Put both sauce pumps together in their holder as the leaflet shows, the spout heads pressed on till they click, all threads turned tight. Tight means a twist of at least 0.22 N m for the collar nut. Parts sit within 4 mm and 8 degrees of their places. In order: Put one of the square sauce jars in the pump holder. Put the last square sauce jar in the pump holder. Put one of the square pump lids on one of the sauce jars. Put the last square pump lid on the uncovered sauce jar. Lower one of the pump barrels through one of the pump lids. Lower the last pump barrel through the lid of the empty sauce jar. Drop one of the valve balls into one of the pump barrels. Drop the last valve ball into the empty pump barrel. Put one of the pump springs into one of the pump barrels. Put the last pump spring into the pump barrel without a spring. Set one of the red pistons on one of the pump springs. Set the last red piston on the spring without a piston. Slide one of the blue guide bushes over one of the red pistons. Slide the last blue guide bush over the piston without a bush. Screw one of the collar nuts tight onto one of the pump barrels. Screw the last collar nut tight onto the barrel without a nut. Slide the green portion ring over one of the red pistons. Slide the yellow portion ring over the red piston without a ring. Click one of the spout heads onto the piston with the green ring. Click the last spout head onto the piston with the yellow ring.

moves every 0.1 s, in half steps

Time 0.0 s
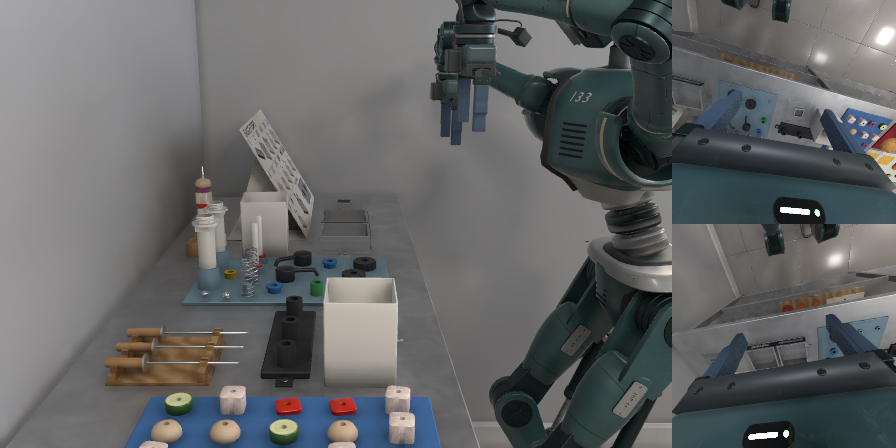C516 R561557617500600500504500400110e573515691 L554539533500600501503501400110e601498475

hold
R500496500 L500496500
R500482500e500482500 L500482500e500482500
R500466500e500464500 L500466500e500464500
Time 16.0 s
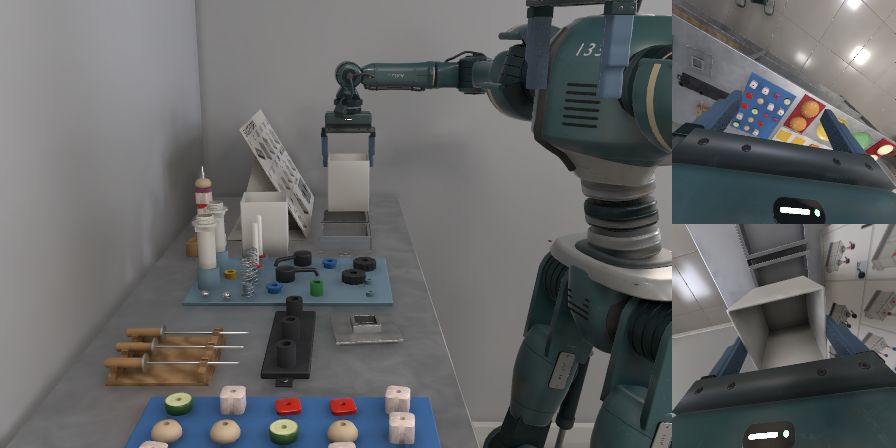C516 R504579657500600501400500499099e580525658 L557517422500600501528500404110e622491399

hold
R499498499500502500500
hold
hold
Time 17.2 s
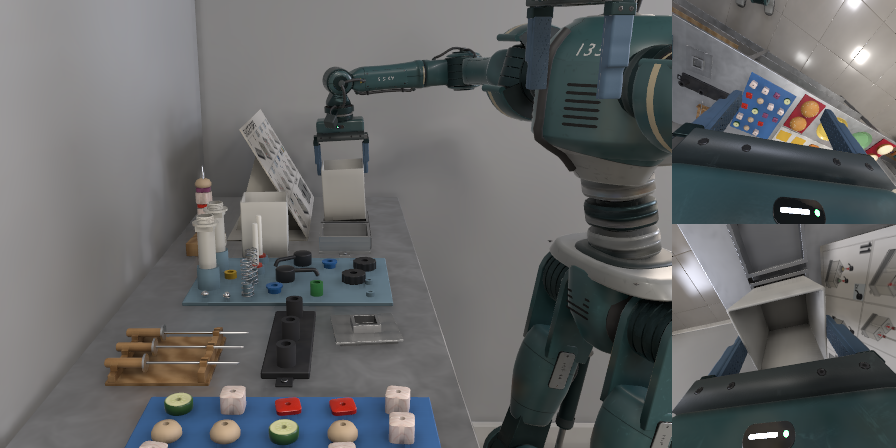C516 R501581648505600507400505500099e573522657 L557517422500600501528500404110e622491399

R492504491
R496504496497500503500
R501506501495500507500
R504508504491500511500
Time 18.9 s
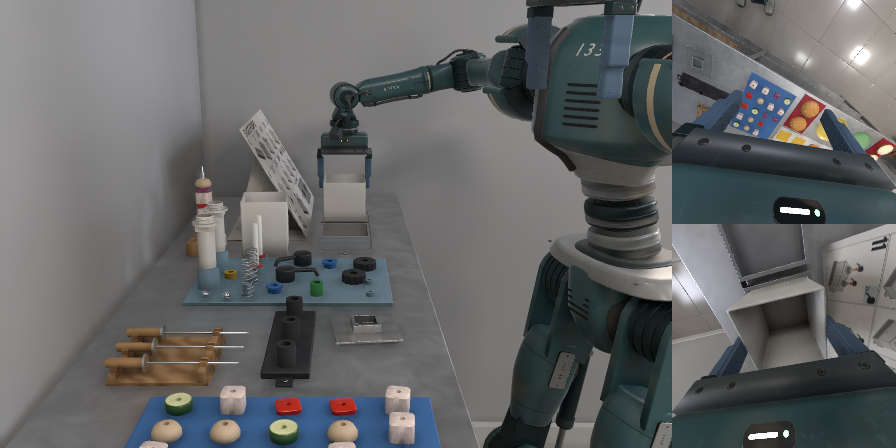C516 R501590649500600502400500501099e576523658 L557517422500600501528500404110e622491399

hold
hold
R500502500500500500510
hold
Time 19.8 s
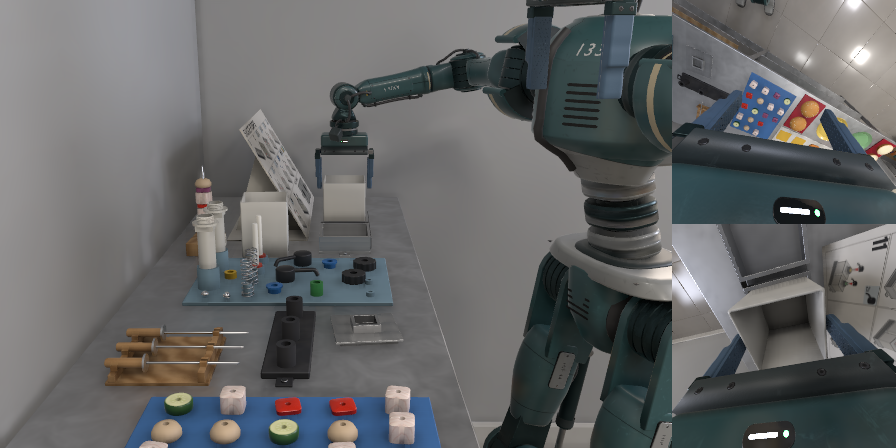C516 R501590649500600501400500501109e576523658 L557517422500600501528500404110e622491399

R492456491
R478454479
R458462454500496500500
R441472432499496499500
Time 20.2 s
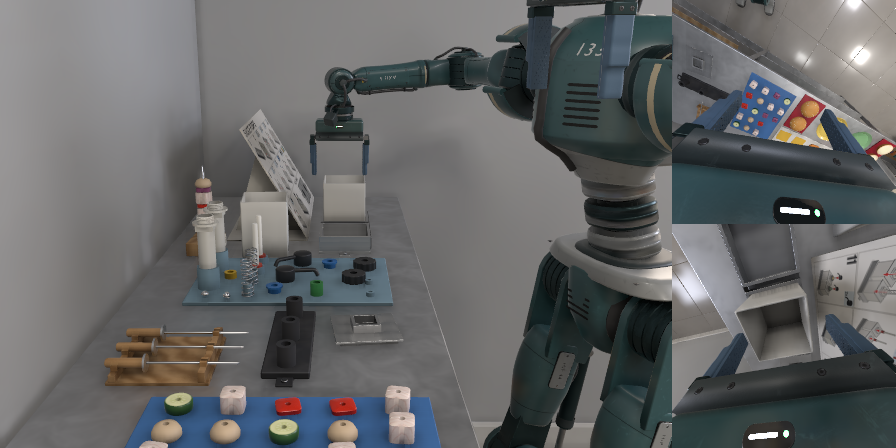C516 R498582646499600501400499501109e572522657 L557516422500600501528500404110e622491399

R433482418499496499500
R430488412499496501500
R429490413499494501500
R427490415e412476451
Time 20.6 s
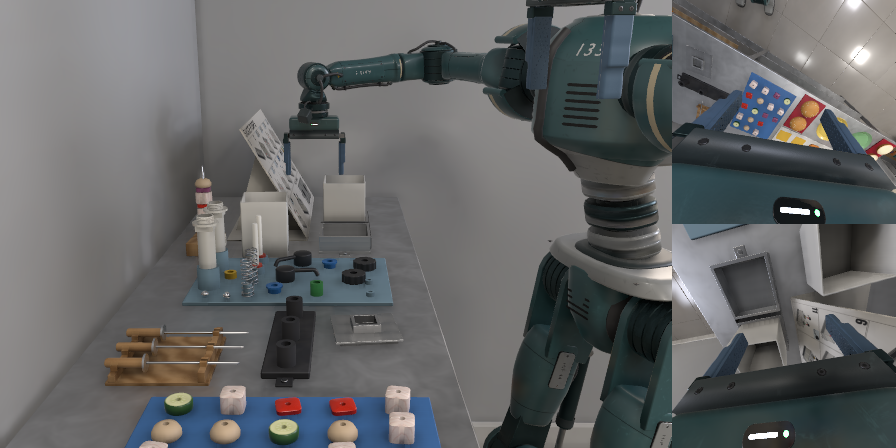C516 R483578627500600500400500496109e555518651 L557517422500600501528500404110e622491399

R419494420500496500500e408474441
R413496428500494500500e411478432
R416504447e421490431
R425512466499496501500e433498436
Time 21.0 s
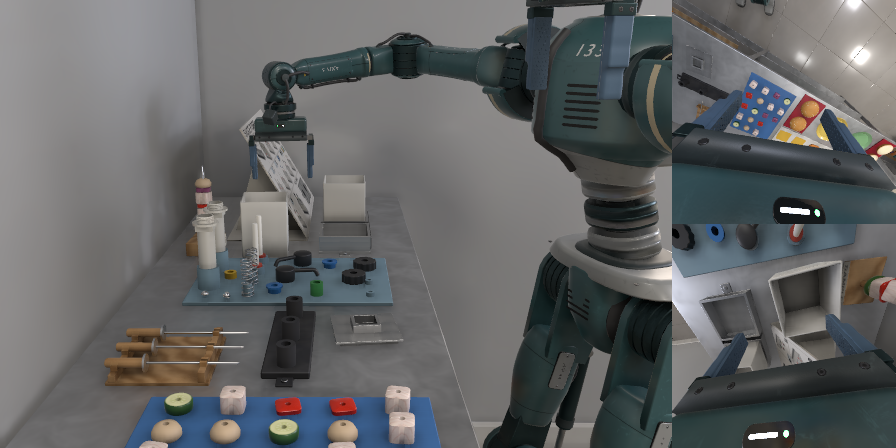C516 R466577612501600500400501493109e537514638 L557517421500600501528500404110e622491399

R446518482
R468518494
R486512499
hold
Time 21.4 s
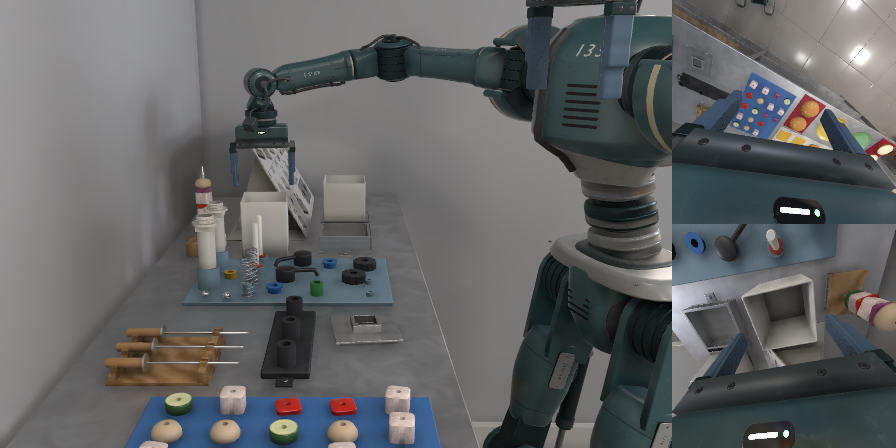C516 R458580610500600499400500492109e530515631 L557517422500600501528500404110e622491399

hold
hold
hold
R501516499
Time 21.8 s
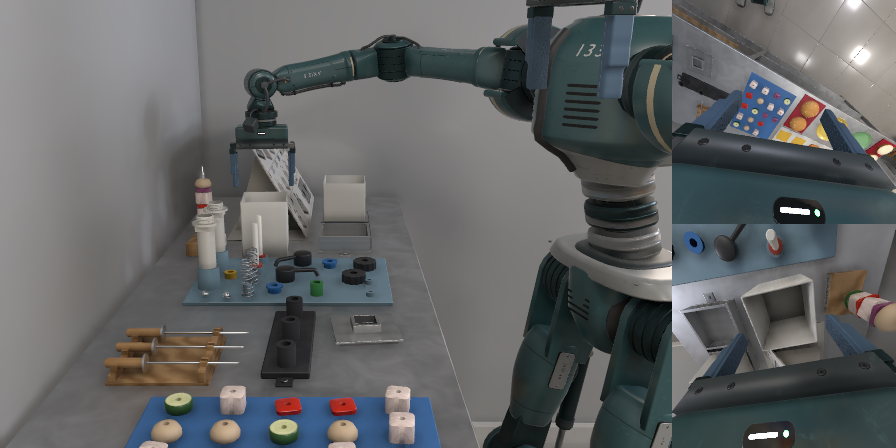C516 R458581610500600499400500492109e530515631 L557517422500600501528500404110e622491399

R503532500503502500500
R503544500
R500544500
R500540500
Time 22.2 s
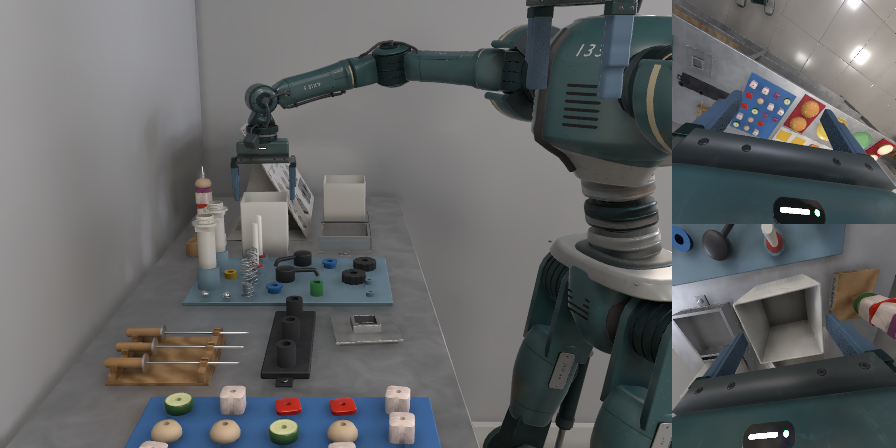C516 R458589610500600501400500493109e529517630 L557517422500600501528500404110e622491399

R501532501
R500518500
hold
hold
hold
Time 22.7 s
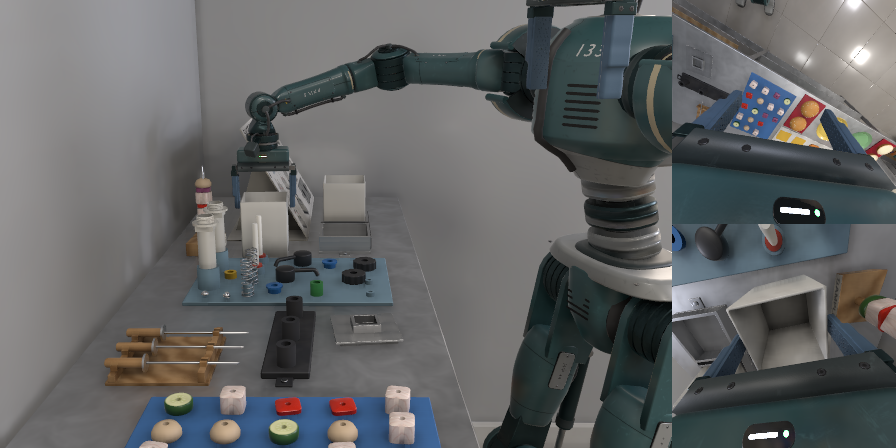C516 R458593610500600501400500493109e529519629 L557517422500600501528500404110e622491399

R500500500500500500484
hold
hold
hold
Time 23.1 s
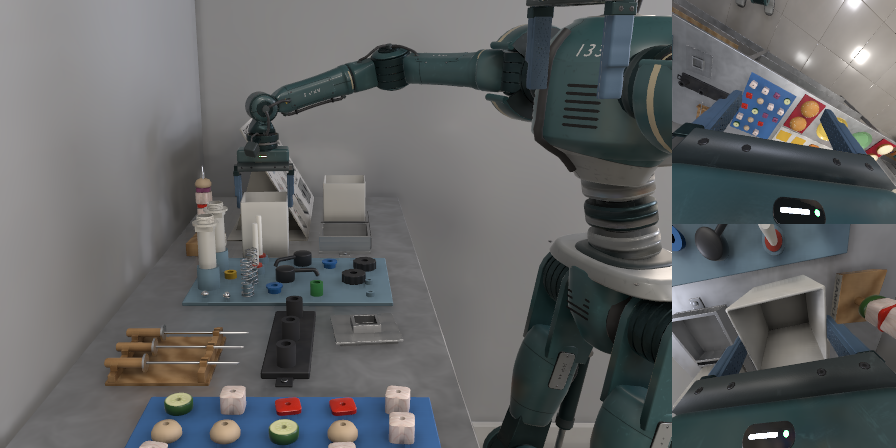C516 R458593610500600501400500493100e529519629 L557517422500600501528500404110e622491399

R500492500
R500478500500500500493
R500460500500500500504
R500450500
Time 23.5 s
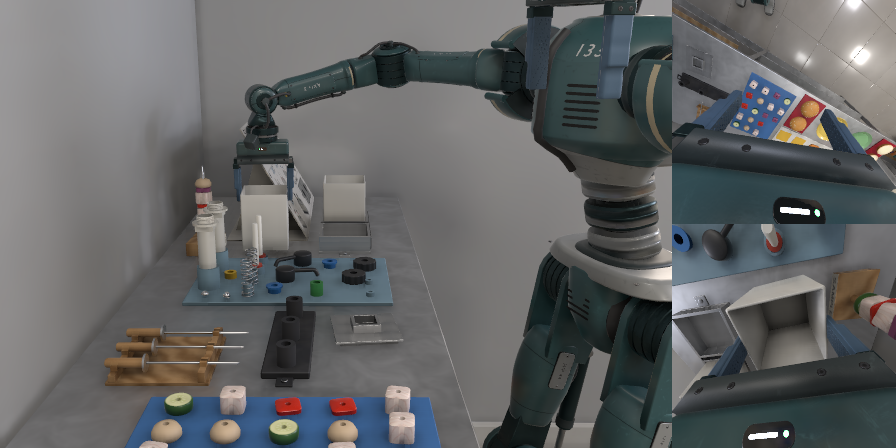C516 R458589610500600501400500493099e529518630 L557517422500600501528500404110e622491399

R509444495500502500500
R522440488
R542436486499502501500
R561432487499504499500
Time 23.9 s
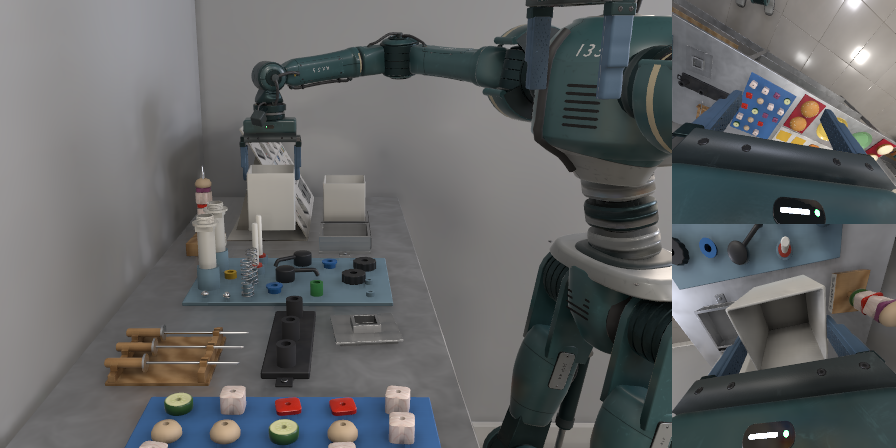C516 R462577608499600501400499494099e533513635 L557517421501600501528500404110e622491399

R574430498499506499500
R574428519499506499500
R565438541499506499500
R550452557499506499500
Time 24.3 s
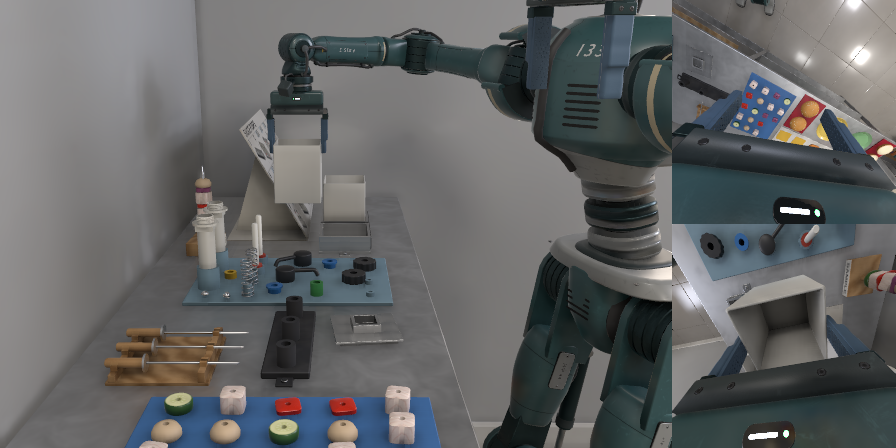C516 R478561613500600500400500499099e545512645 L557517422500600501528500404110e622491399

R533478559
R518506549501502499500
R507524531
R501528516
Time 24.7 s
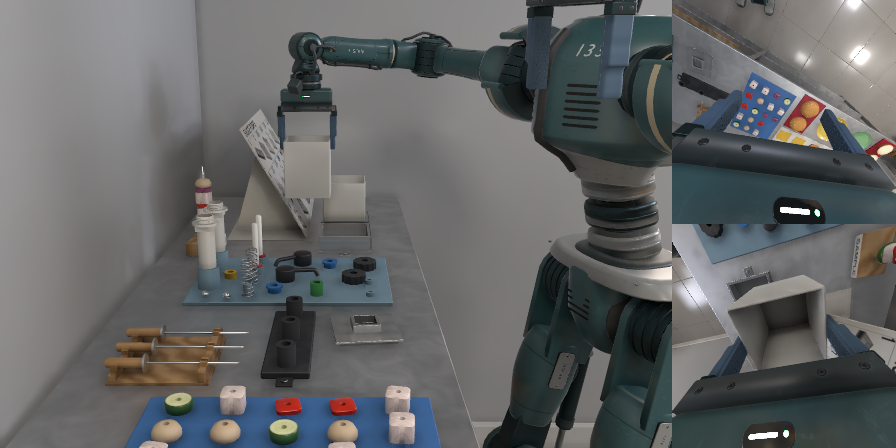C516 R481563622500600501400500500099e552514649 L557517422500600501528500404110e622491399

R500520506
R500510500
hold
hold
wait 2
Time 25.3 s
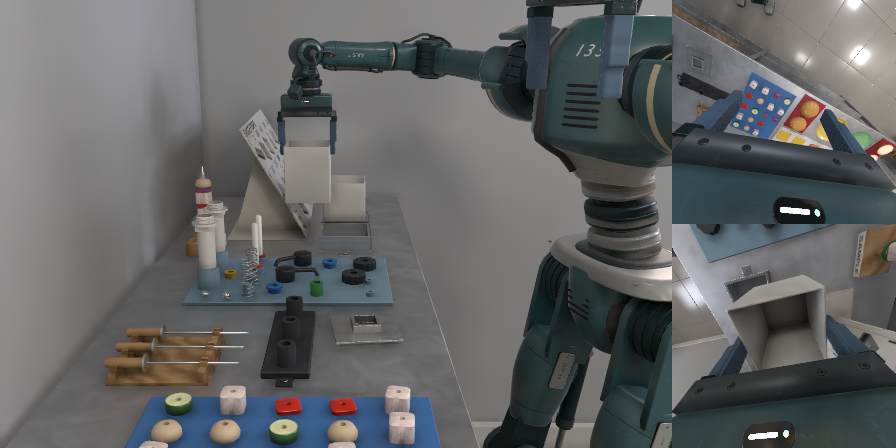C516 R481565622500600501400500500099e552515649 L557517422500600501528500404110e622491399

R516500496501500501500
R536504492
R559510487503500503500
R570514485504500504500
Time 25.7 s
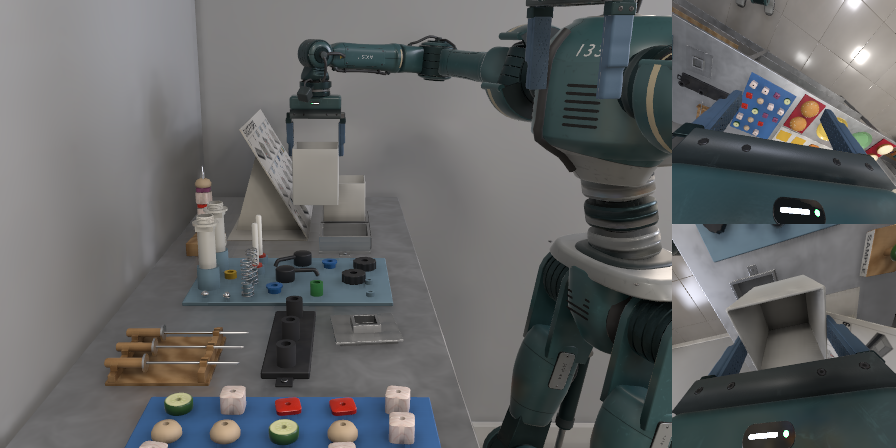C516 R488566620499600502400499500099e557517652 L557517422500600501528500404110e622491399

R567522485505500506500
R557528486504500504500
R544536489503500503500
R531542493504500502500
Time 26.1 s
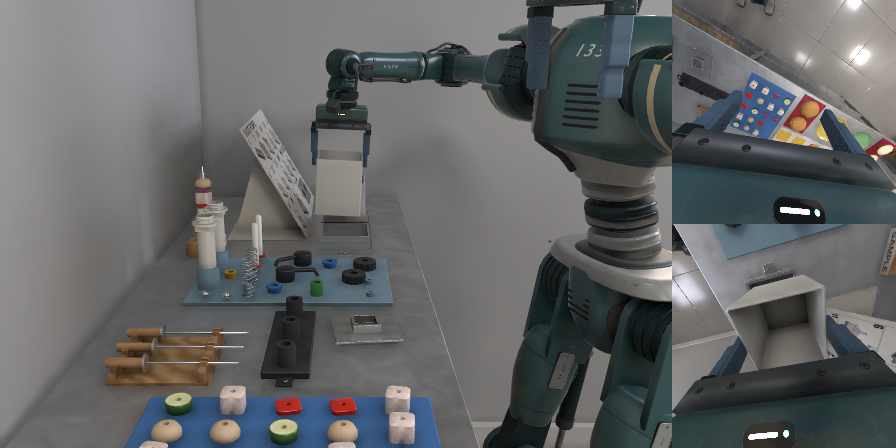C516 R500572618495600506400495500099e567520656 L557517422500600501528500404110e622491399

R519544497
R511542498501498501500
R506532500
R503522500501500501500
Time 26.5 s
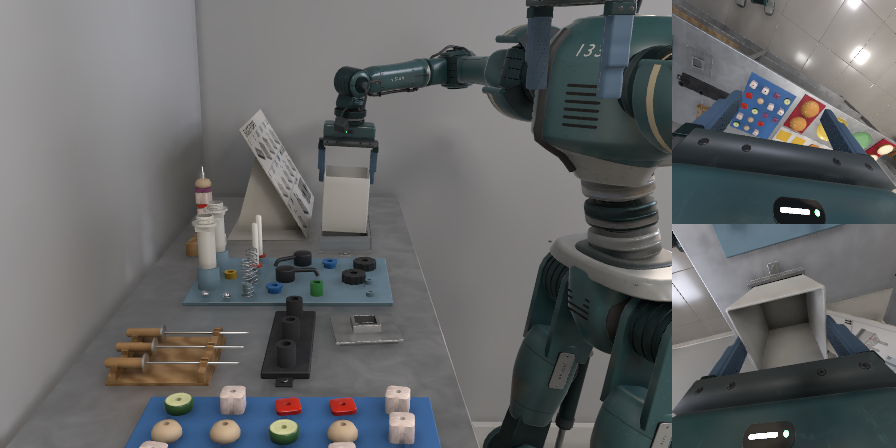C516 R503580617494600507400494499099e569521656 L557517422500600501528500404110e622491399

R504510496
R506504492500500500500
R502504496497500497500
R497506500492500494500
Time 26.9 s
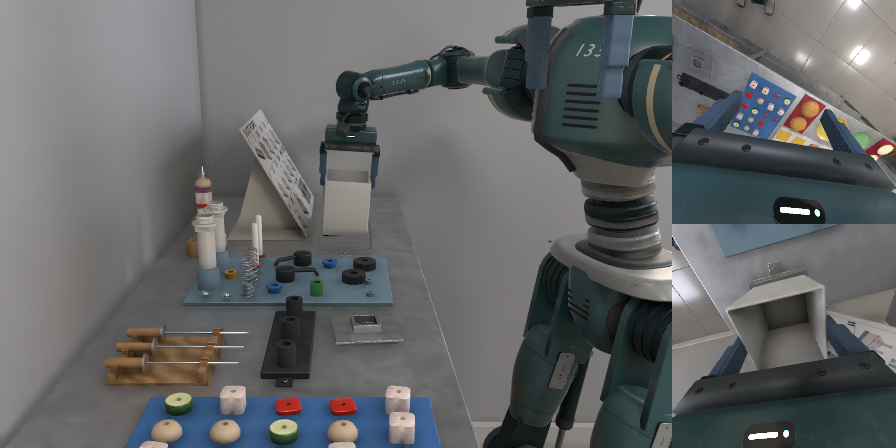C516 R503582617494599508400494499099e569521656 L557516422500600501528500404110e622491399

R494508503489500491500
R493506504490500493500
R494506503493500495500
R496508501
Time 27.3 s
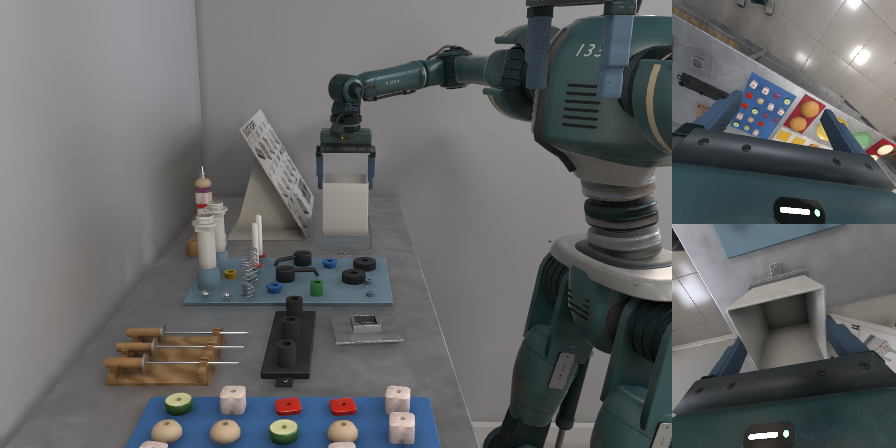C516 R502584618499600503400499500099e567521656 L557517422500600501528500404110e622491399

hold
hold
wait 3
R500498500
R499496501
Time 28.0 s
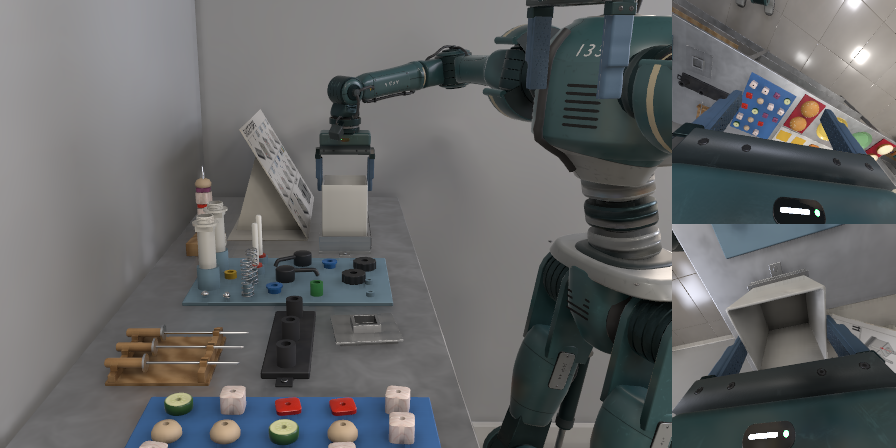C516 R502585618499600503400499500099e567521656 L557517422500600501528500404110e622491399

hold
hold
hold
R500510500
R500520500
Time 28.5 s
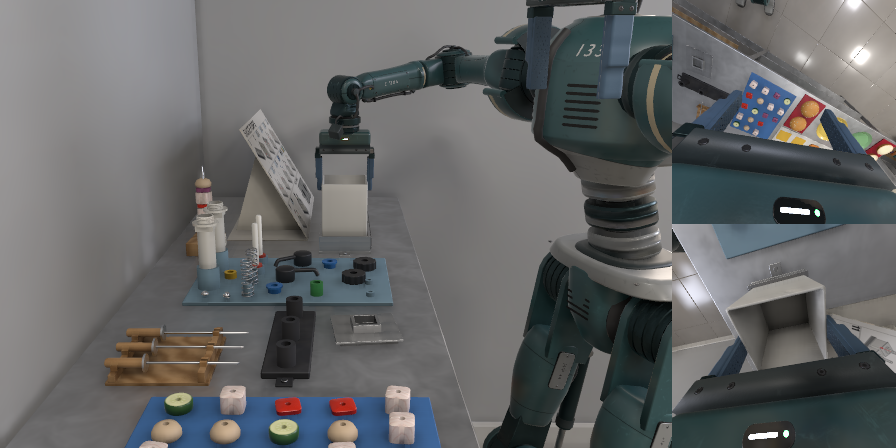C516 R502585618499600502400499500099e567521656 L557517422500600501528500404110e622491399

R500528500
R500526500
R500520500
R500512500
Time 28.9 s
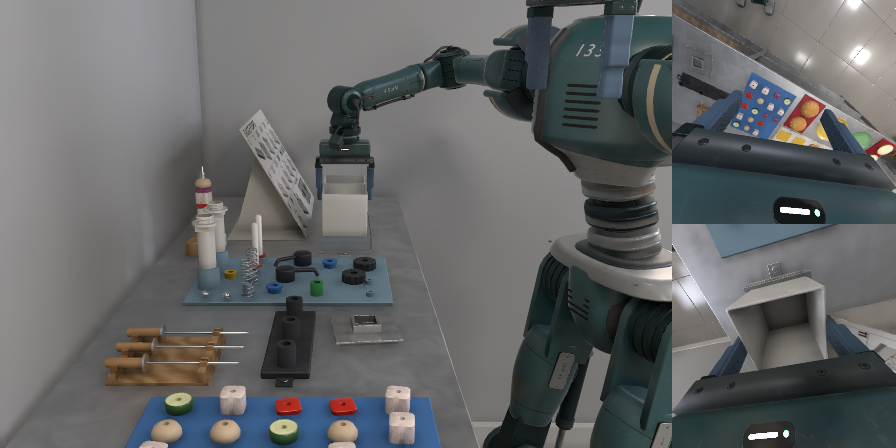C516 R502590618499600502400499500099e566521655 L557517422500600501528500404110e622491399

hold
hold
R501502499500500500510
hold
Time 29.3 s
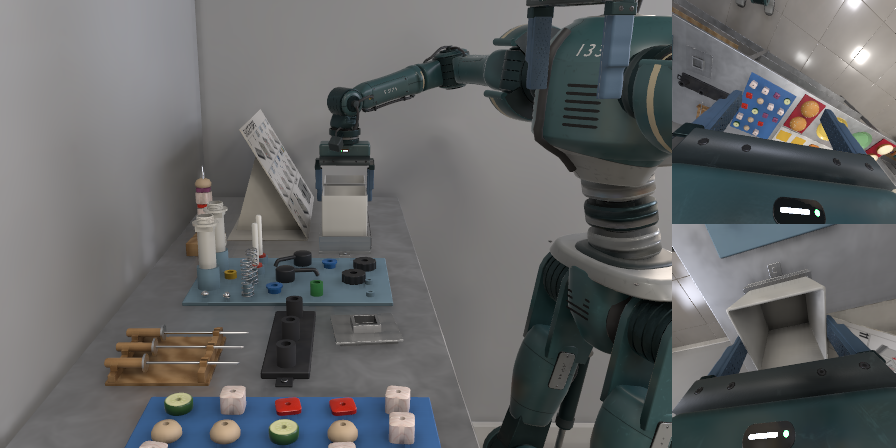C516 R502591618499600502400499500105e566521655 L557517422500600501528500404110e622491399

hold
hold
R499498501
R499484501
R500466503
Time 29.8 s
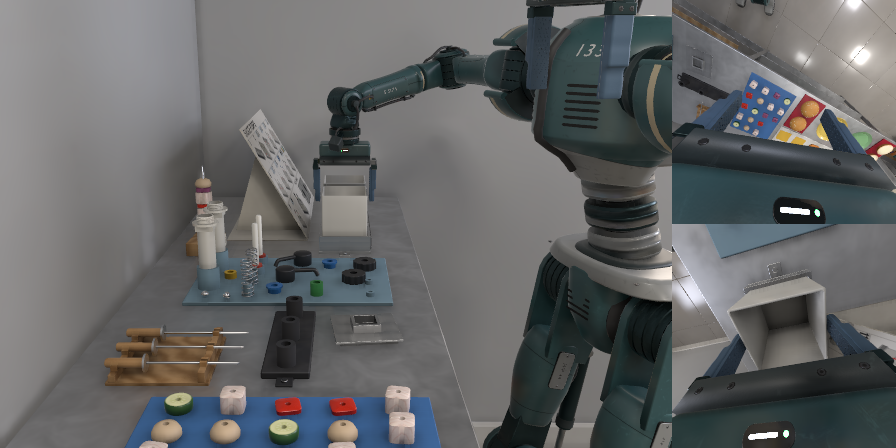C516 R502590618499600502400499500109e566521655 L557517422500600501528500404110e622491399

R501456510
R500456524
R499466555504502499500
R498476586507502499500
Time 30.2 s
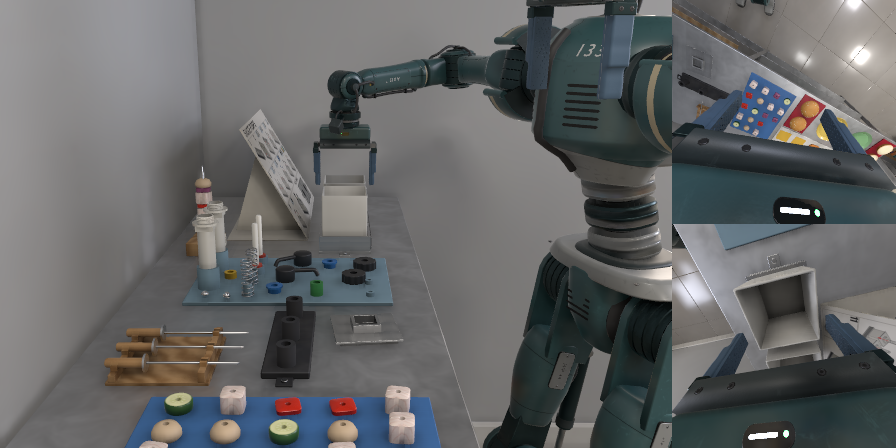C516 R502582624499600503400499500109e570521656 L557517421500600501528500404110e622491399

R498486605508502500500
R498492613508502500500
R498496613510502499500e521510502
R498500613510502499500
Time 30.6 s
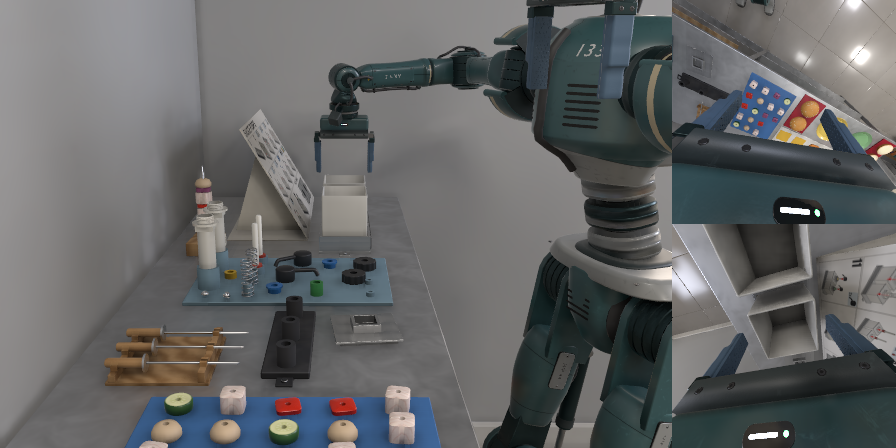C516 R501579643500600508400499501109e576522658 L557517422500600501528500404110e622491399

R498506613510504499500
R499512615510504499500
R497518612510502499500
R497524609510502499500
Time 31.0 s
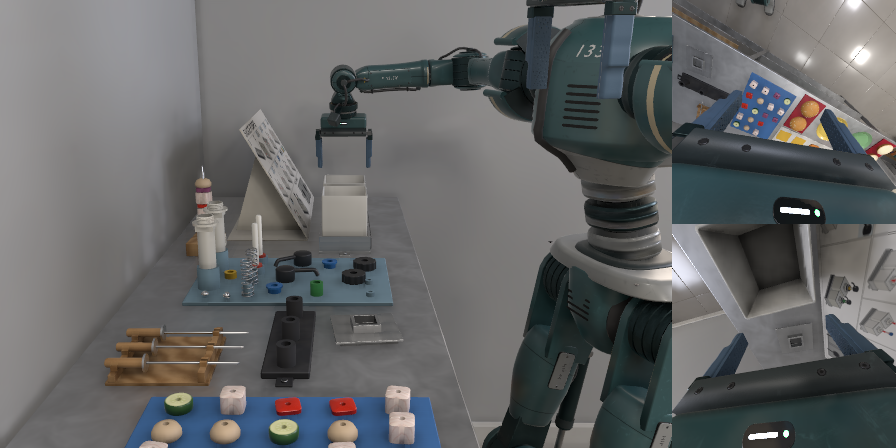C516 R501581670501599514400500504109e577522658 L557516422500600501528501404110e622491399

R497536606508502500500
R497546603510502502500
R499558596508502500500
R498566586508502500500
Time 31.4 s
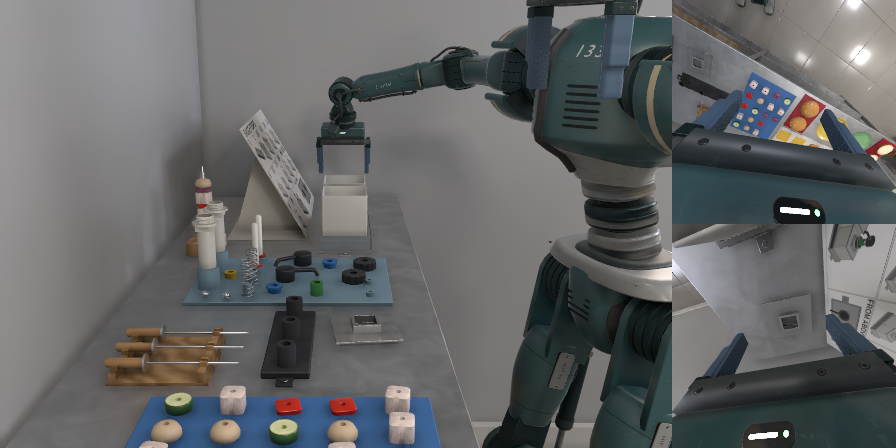C516 R501589689501598519400500505109e571521657 L557516422500600501528500404110e622491399

R497568573508500500500
R498562557
R497546535504500502500
R496532517
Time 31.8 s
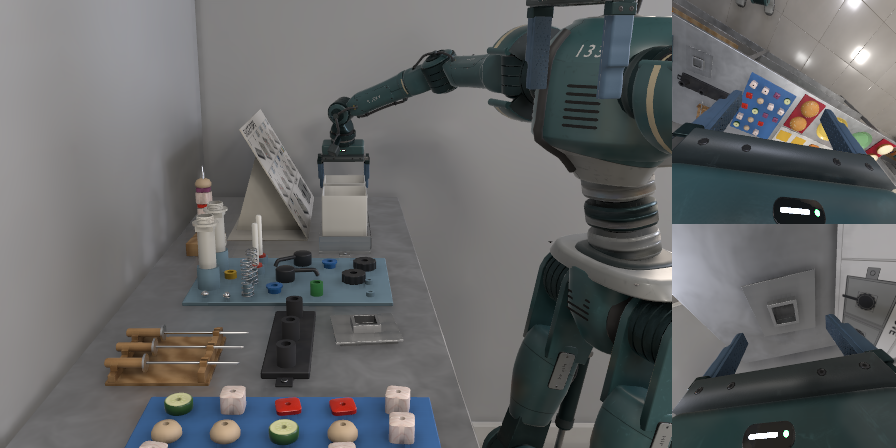C516 R500603703502597523400500506109e560523653 L557517422500600501528500404110e622491399

R498516507
R500506503
hold
hold
hold
